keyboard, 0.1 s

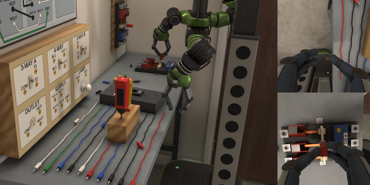R 149 542 1927, 9 98 17, 97 -5 -23, 9, tips 0 -13 144, 12 13 146, -12 12 146. L 161 540 1190, -1 100 -5, -93 1 38, 25, tips 0 21 146, 12 -20 147, -12 -21 147. Base. Camera 1492, 1 38 93, 100 -4 0

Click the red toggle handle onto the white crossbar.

R> f1 x9
